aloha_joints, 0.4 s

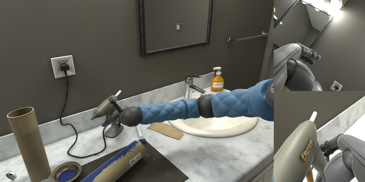R joints 45 52 -44 97 0 -92 153, 613 -507 87, 78 -22 -58, -28 -96 -2, 94, tips 17 -8 123, 29 102 125, 6 102 125, -13 40 66. L joints 40 25 -7 127 67 -47 62, 490 102 402, 8 -100 -3, -90 -6 -43, 96, tips 17 13 122, 29 -106 124, 6 -107 125, -18 -107 121. Torso joints 344. Camera 325 196 515, 22 -90 -37, -98 -21 -5
[0.696, 0.435, -0.116, 2.222, 1.172, -0.818, 1.081, 1.00, 0.017, 0.013, 0.122, 0.029, -0.106, 0.124, 0.006, -0.107, 0.125, -0.018, -0.107, 0.121, 0.792, 0.915, -0.770, 1.692, 0.008, -1.607, 2.671, 0.98, 0.017, -0.008, 0.123, 0.029, 0.102, 0.125, 0.006, 0.102, 0.125, -0.013, 0.040, 0.066, 0.344]

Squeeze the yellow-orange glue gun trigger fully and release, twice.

[0.696, 0.435, -0.116, 2.222, 1.173, -0.818, 1.080, 1.00, 0.017, 0.013, 0.122, 0.029, -0.106, 0.124, 0.006, -0.107, 0.125, -0.018, -0.107, 0.121, 0.793, 0.910, -0.771, 1.678, 0.005, -1.595, 2.670, 0.96, 0.017, -0.006, 0.123, 0.029, 0.102, 0.124, 0.006, 0.101, 0.125, -0.013, 0.040, 0.066, 0.344]
